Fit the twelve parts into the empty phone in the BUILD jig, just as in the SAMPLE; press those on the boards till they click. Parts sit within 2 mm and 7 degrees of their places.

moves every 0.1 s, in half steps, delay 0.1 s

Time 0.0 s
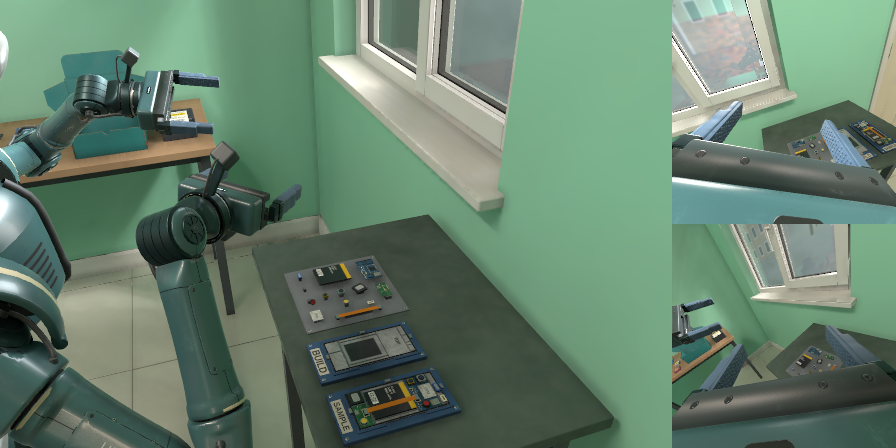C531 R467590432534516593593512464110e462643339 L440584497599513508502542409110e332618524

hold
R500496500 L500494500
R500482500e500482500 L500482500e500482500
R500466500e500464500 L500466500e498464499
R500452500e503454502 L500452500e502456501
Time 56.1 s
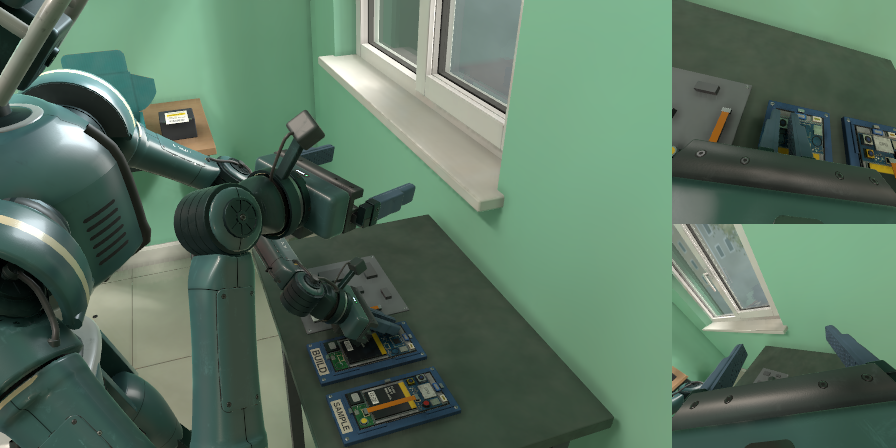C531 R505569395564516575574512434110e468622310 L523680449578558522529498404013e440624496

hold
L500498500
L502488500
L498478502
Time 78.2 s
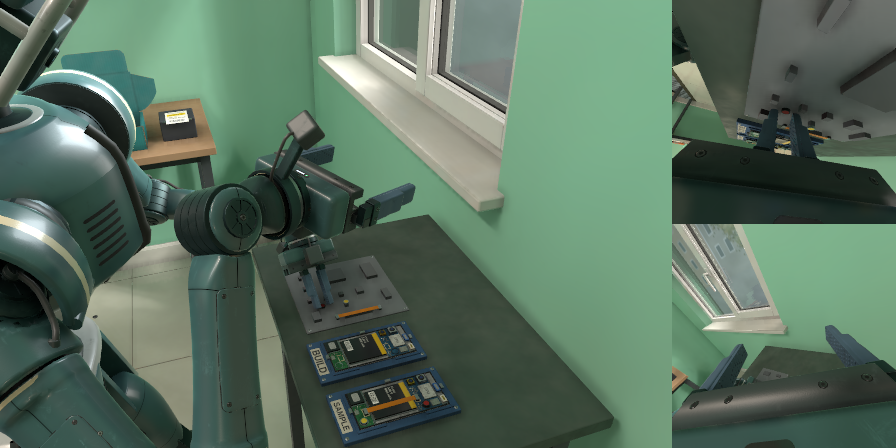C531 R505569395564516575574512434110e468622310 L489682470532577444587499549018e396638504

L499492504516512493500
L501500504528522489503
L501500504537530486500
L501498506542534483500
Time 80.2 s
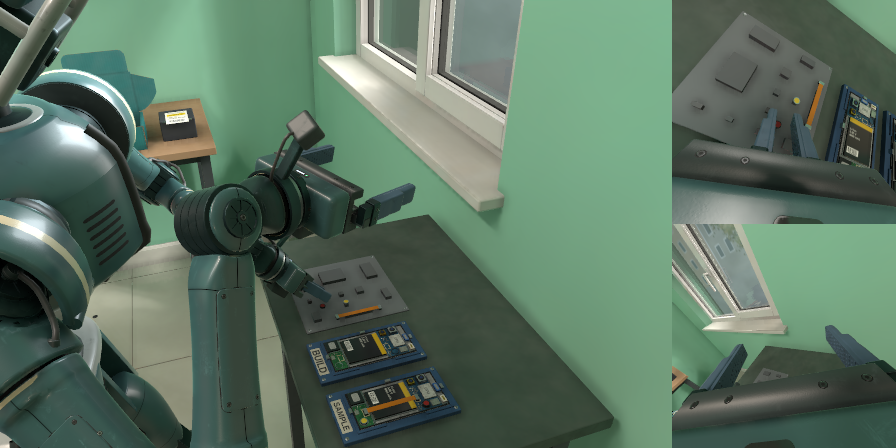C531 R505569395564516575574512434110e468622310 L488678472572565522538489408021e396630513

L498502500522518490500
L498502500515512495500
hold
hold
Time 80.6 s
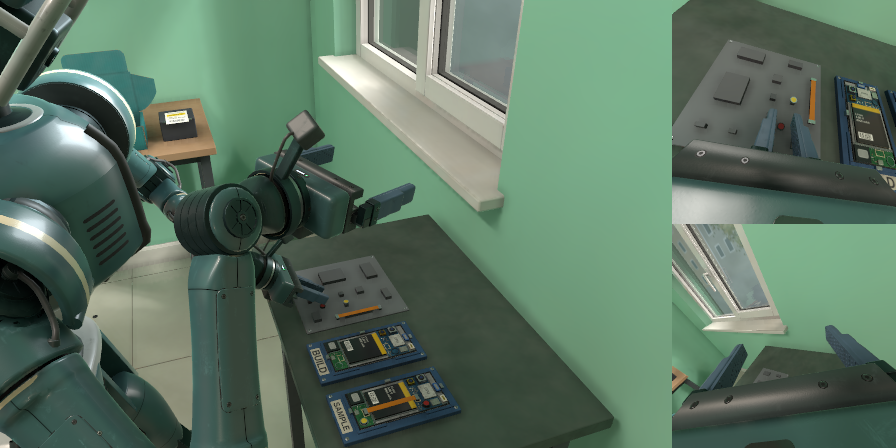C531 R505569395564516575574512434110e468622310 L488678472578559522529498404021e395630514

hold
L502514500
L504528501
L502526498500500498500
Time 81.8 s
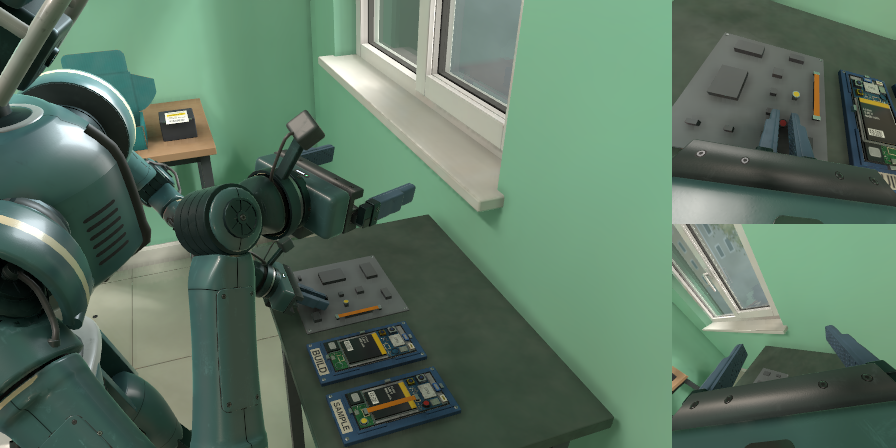C531 R505569395564516575574512434110e468622310 L488683472578558522529497404011e395631512

hold
hold
L500490500
L503478496
L517472483
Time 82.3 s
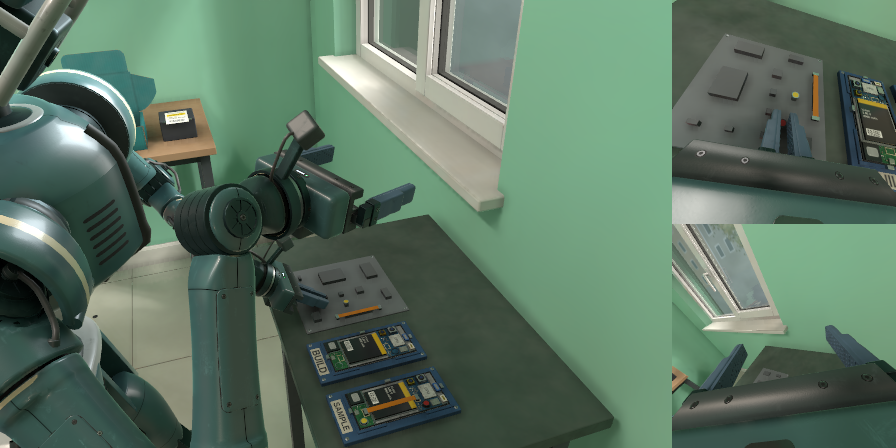C531 R505569395564516575574512434110e468622310 L489681471578558522529497404011e395631513

L532474467
L549474450
L560478437
L567480430
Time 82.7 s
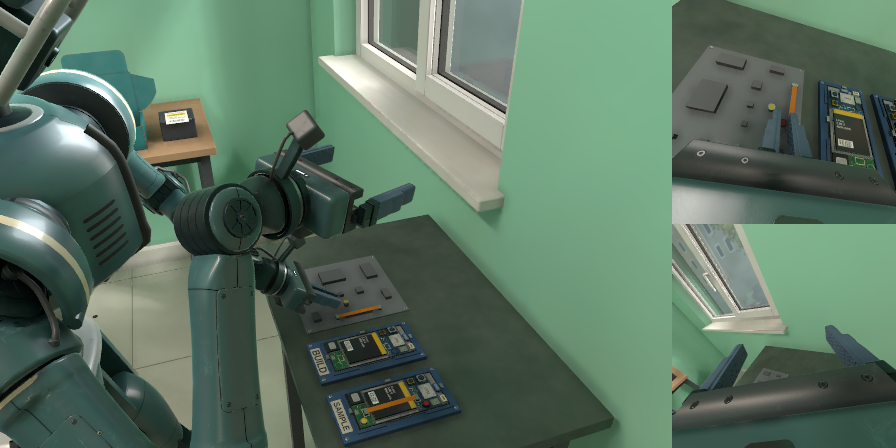C531 R505569395564516575574512434110e468622310 L498675462578558522529497404011e405636505

L567486429
L568496427
L565506428
L562512434500500500500
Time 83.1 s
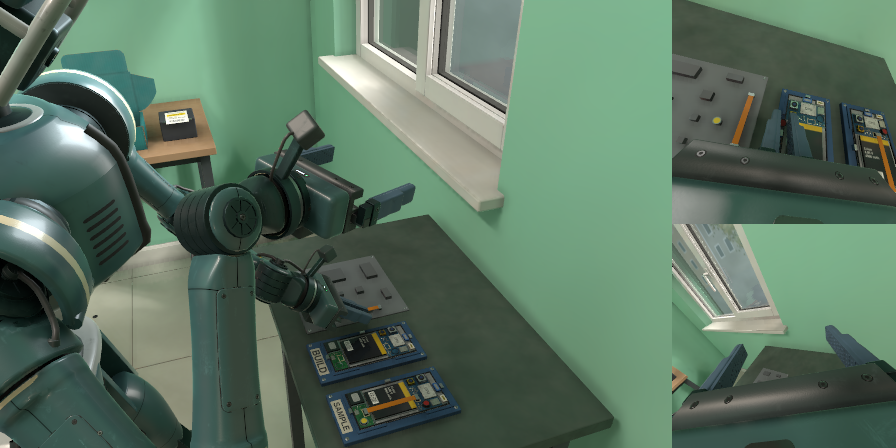C531 R505569395564516575574512434110e468622310 L515674444578558523530497404011e419641490

L555518443
L542520457
L528518470500500500500
L513512484
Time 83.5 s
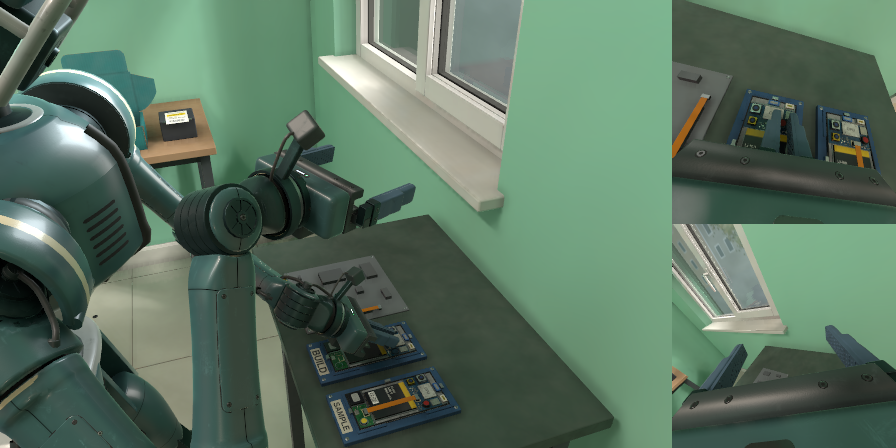C531 R505569395564516575574512434110e468622310 L522678436578558523530498405011e428642479

hold
hold
hold
L500502502
L502504502
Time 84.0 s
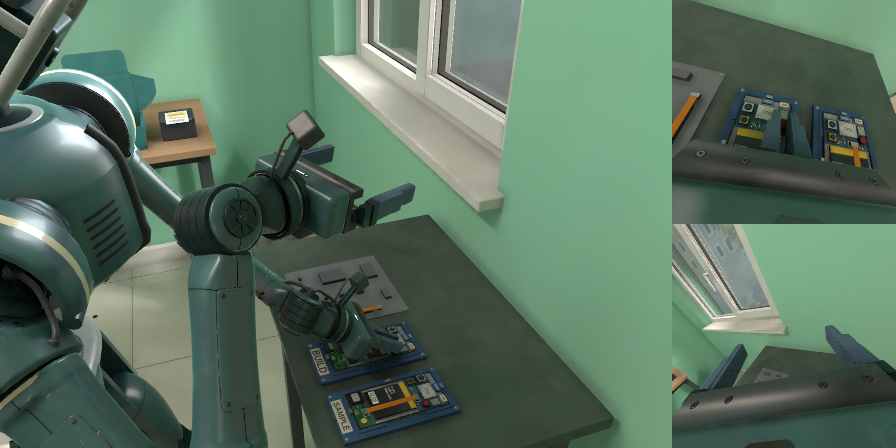C531 R505569395564516575574512434110e468622310 L523679436578558523530498405011e428642478

L502506500
L500508500
L498510500
L497514504500500502500
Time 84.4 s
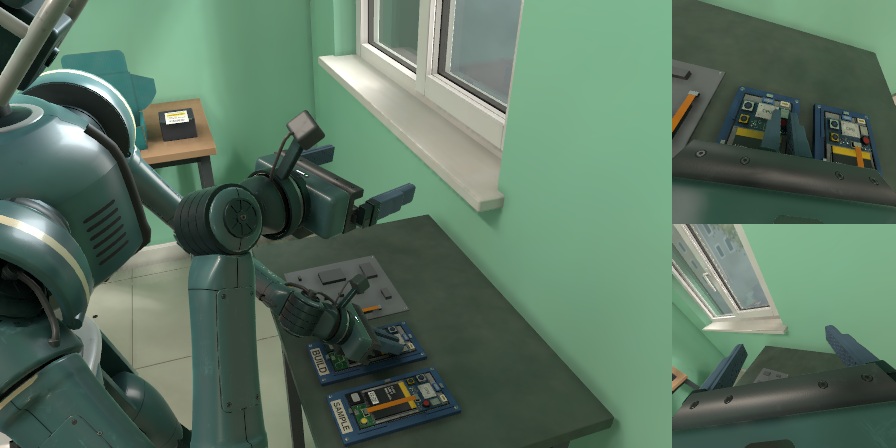C531 R505569395564516575574512434110e468622310 L523680436578558523529497404011e428643478

L495518503
L495520505501498504500
L495522505
hold
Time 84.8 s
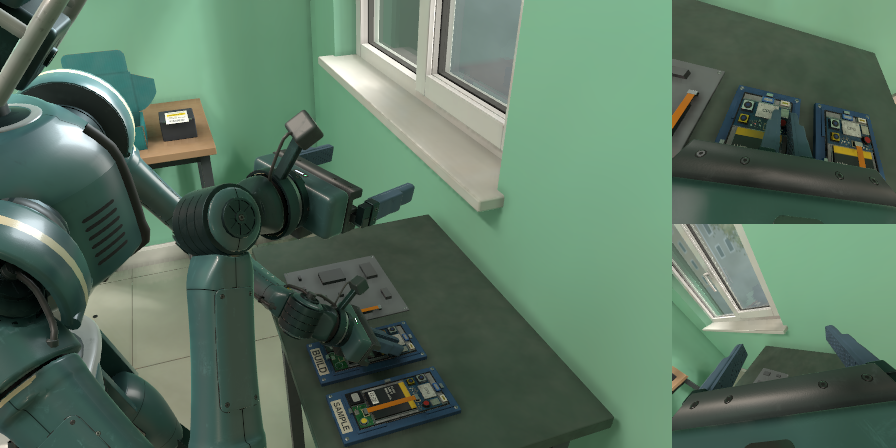C531 R505569395564516575574512434110e468622310 L523680436579557523530498405011e428643477

L497512504499500504500
L500500500
L500498500500500502500
hold
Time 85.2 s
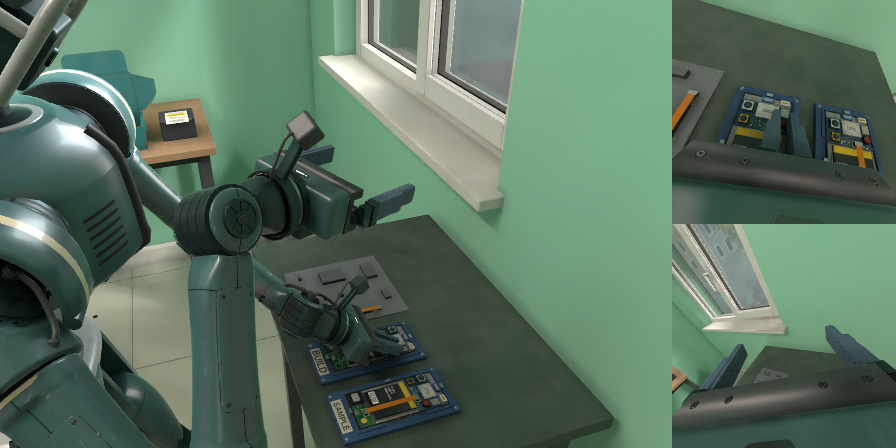C531 R505570395564516575574512434110e468622310 L523680436578558523530498404011e428643478

hold
hold
L500500500500500500510
L500500500500500500506
hold
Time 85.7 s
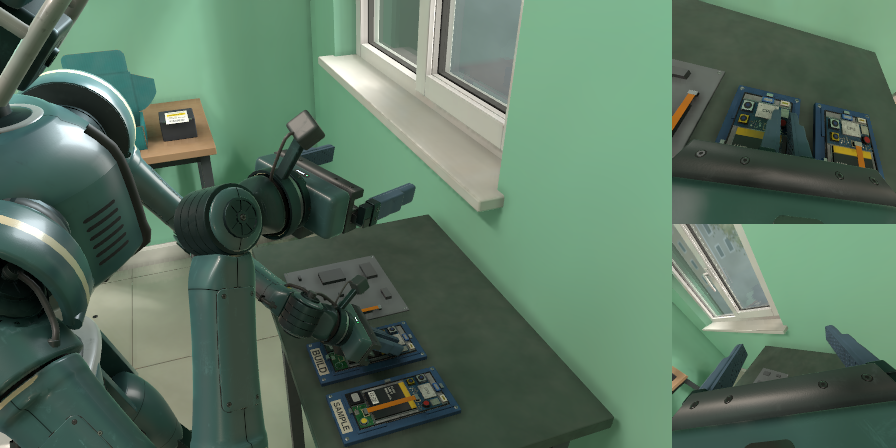C531 R505569395564516575574512434110e468622310 L523680436578558523529498404017e428643478

hold
L500498500
L500488500
L497478504
L491474517
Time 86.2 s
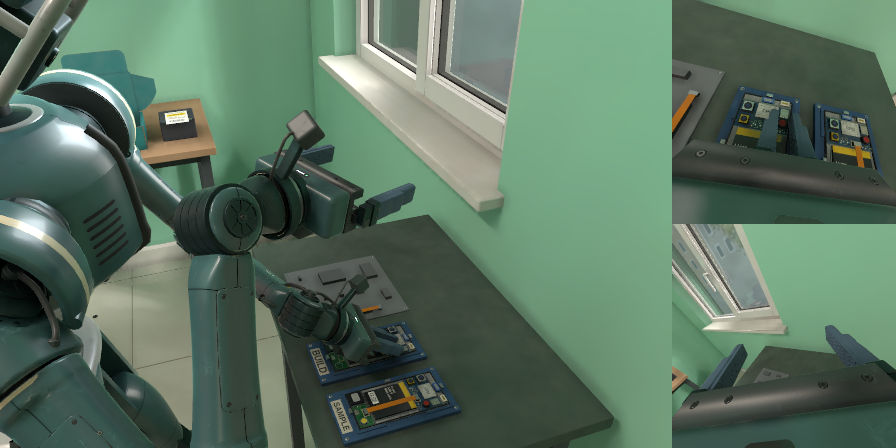C531 R505569395564516575574512434110e468622310 L523678436578558523529498404017e428642479

L480476533500500500504
L469480551500500502500
L462486564
L457494572
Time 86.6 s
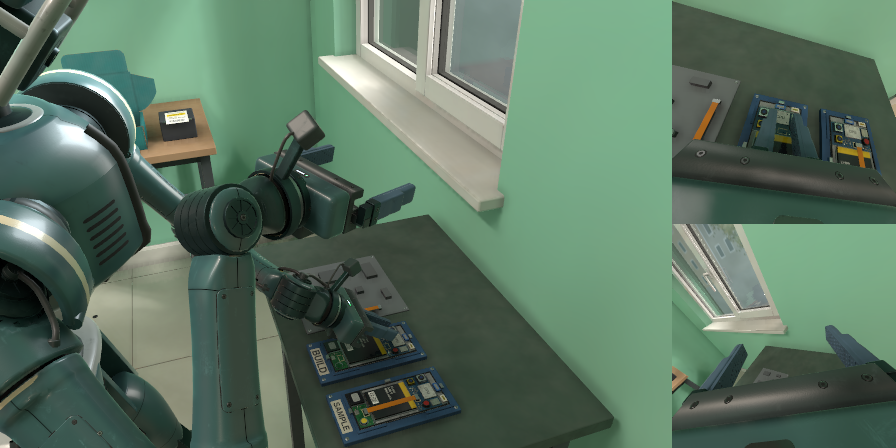C531 R505569395564516575574512434110e468622310 L518673444578558523529498404021e422641489

L457500572
L457502572
L457506572500500502500e445480557
L460512568
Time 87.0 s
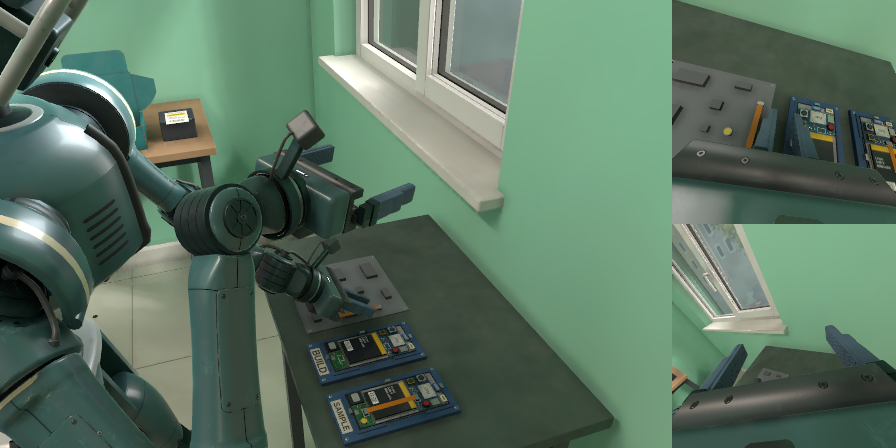C531 R505569395564516575574512434110e468622310 L507673462578559522529498404021e411637503

L465518559
L474520544
L483520529
L491514515
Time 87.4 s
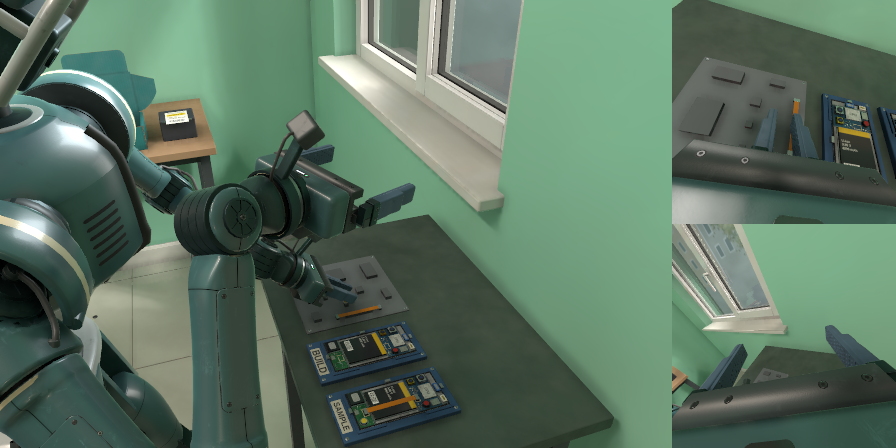C531 R505569395564516575574512434110e468622310 L502677471577559522529498404021e403633509

L497504506
hold
L500500500
L500502500
L502508500
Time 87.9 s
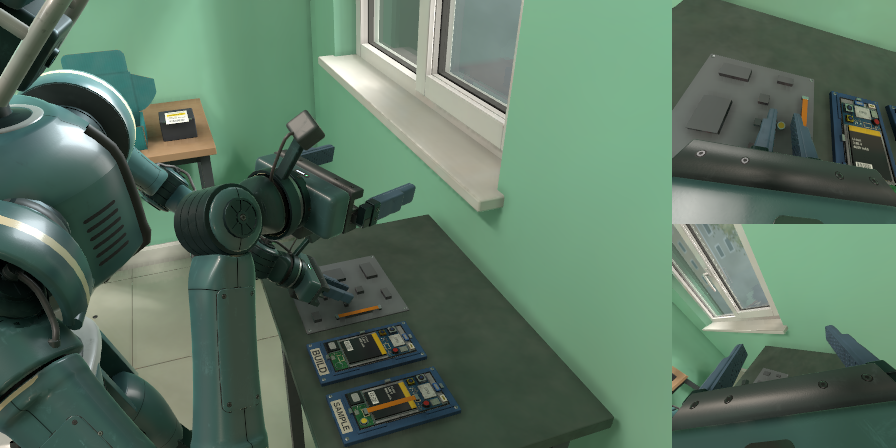C531 R505569395564516575574512434110e468622310 L501678472577559522529498404021e403633510

L502512500
L500512500
L500510500
L500506500
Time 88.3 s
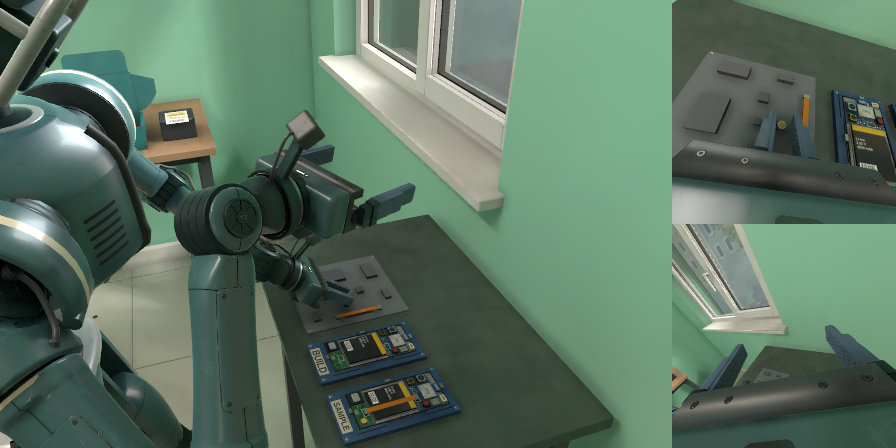C531 R505569395564516575574512434110e468622310 L501680472577559522529498404021e403633509

hold
hold
L500500500500500500479
hold
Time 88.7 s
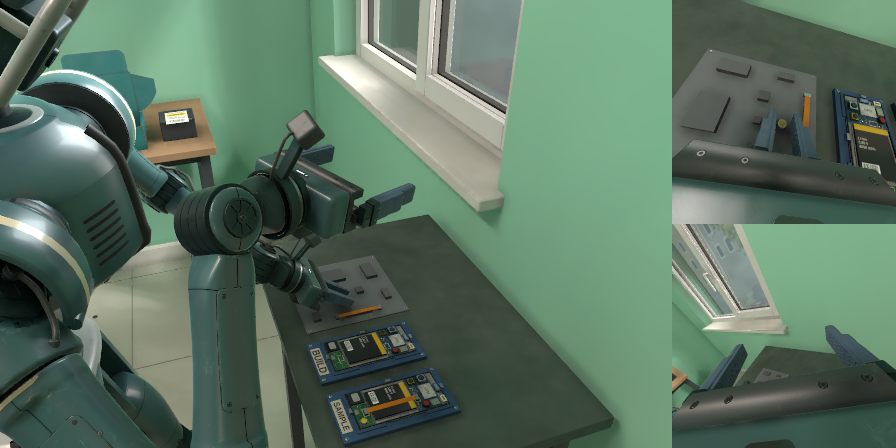C531 R505569395564516575574512434110e468622310 L501681472577559522529498404012e403634509

hold
hold
hold
hold
L500488500
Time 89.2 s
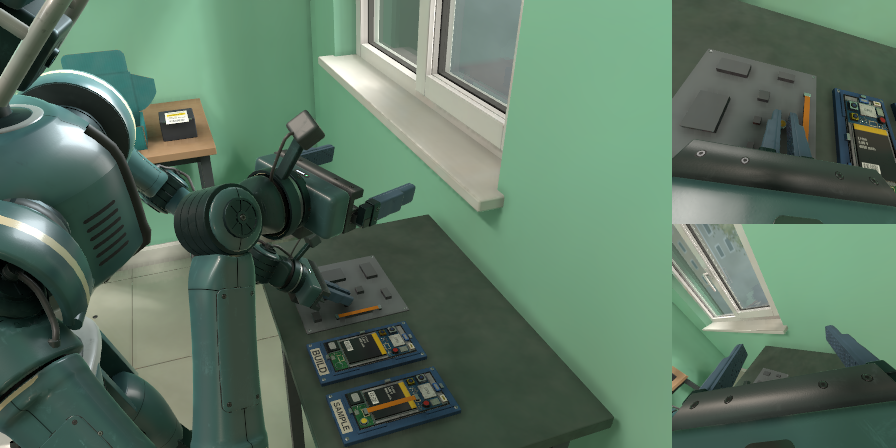C531 R505569395564516575574512434110e468622310 L501681472577559522529498404010e403634509

L498478498
L499472482
L497474459
L495476434
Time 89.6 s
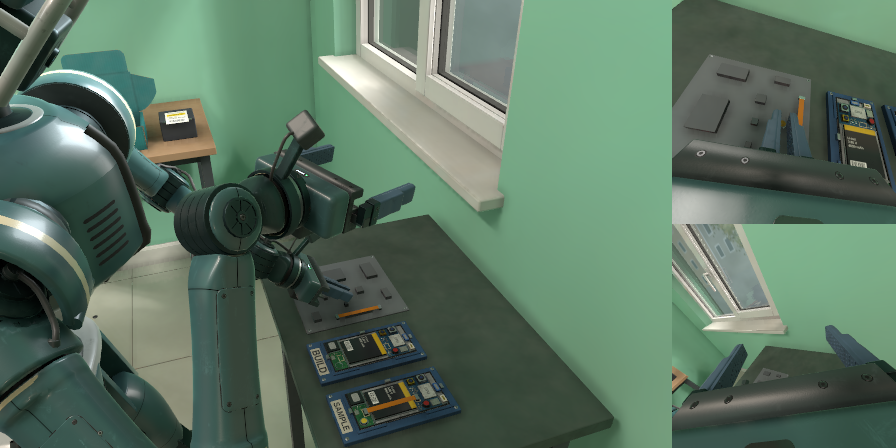C531 R505569395564516575574512434110e468622310 L501675466577559522529498404010e404634508

L493480422
L493488413
L493498411
L493504411
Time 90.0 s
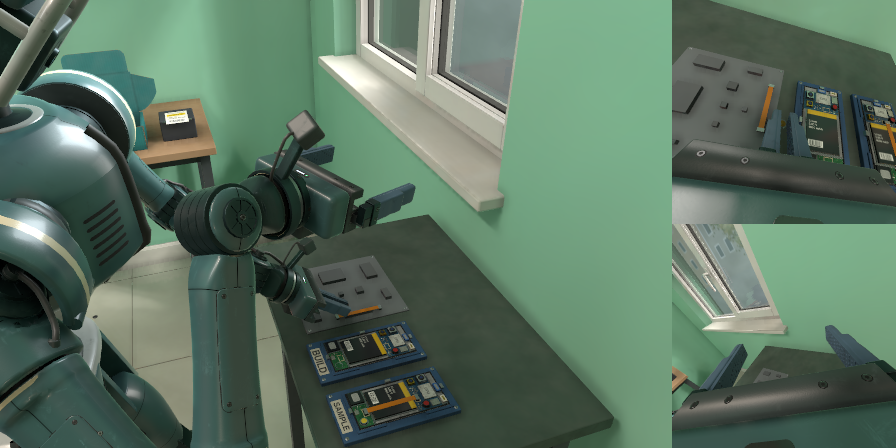C531 R505569395564516575574512434110e468622310 L499673450577559522529498404010e409641497

L493508411
L492514417
L492520428
L493522446
